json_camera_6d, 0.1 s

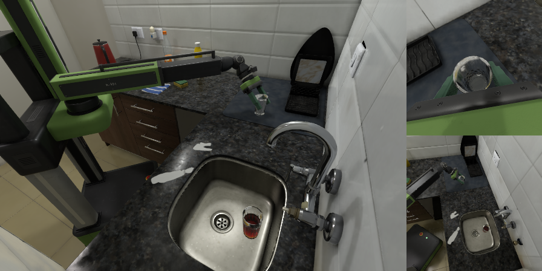R 313 -162 992, 52 85 1, -74 46 -50, 65. Camera 1408, -5 -77 -63
{"arm": {"position": [0.313, -0.162, 0.992], "rotation": [0.428, -0.253, -0.868, -0.736, 0.459, -0.497], "gripper": 0.065}}

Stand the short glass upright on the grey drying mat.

{"arm": {"position": [0.313, -0.160, 0.993], "rotation": [0.435, -0.232, -0.870, -0.738, 0.462, -0.492], "gripper": 0.055}}
